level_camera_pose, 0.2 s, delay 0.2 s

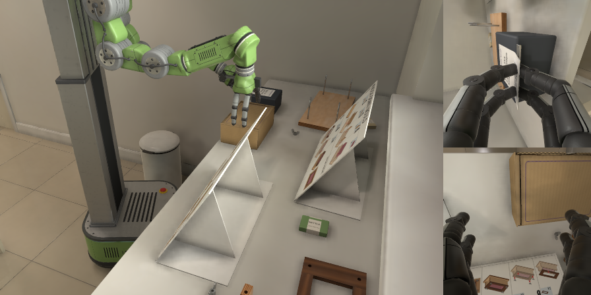R 87 559 1141, 8 98 18, 39 -19 90, 126, tips 18 -73 147, 18 73 147, -18 73 147, -18 -73 147. L 134 641 1524, 83 45 -34, -41 89 17, 0, tips 18 4 145, 18 -6 145, -18 -6 145, -18 4 145. Base. Camera 723, 0 53 85, 100 0 0
R522640535508598518539481590126t500500500i500500500m500500500r500500500 L534660631583545466459589517000t500500500i500500500m500500500r500500500 B500500500

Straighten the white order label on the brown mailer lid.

R522639535t500499500 L531650632582545466458589518000t500474482i500540469m500540468r500463471
